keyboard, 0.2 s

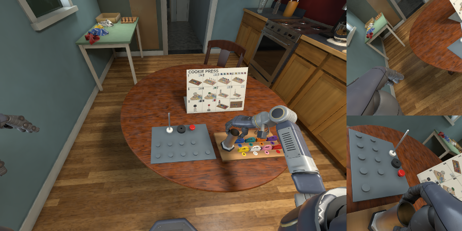R 313 585 417, 0 100 2, -77 -1 63, 40, tips 14 19 124, 24 73 125, 6 74 125, -10 43 56, -22 41 51. L -391 308 179, 0 100 0, 8 0 -100, 96, tips 15 12 123, 21 -106 124, 4 -106 125, -13 -107 122, -28 -104 102. Base. Camera 1471, 0 73 68, 100 0 0

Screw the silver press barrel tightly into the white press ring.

R> f1 e24 x15
